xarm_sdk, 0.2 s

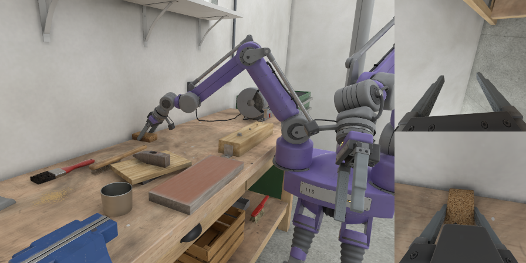R 142 -842 18, 5 -63 -78, -100 -8 0, 61. L 558 62 134, 68 8 -73, -69 -27 -67, 80. Camera 1052 70 389, -81 -53 -26, -55 83 1
right.set_servo_cartesian([141.6, -841.8, 17.9, -179.7, -39.2, -85.6])
right.set_gripper_position(649)
left.set_servo_cartesian([557.7, 61.9, 134.4, -137.4, -7.1, -75.5])
left.set_gripper_position(846)

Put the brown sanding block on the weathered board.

right.set_servo_cartesian([142.5, -839.9, 29.2, -179.6, -39.2, -85.8])
right.set_gripper_position(545)
left.set_servo_cartesian([557.7, 62.0, 134.4, -137.4, -7.1, -75.5])
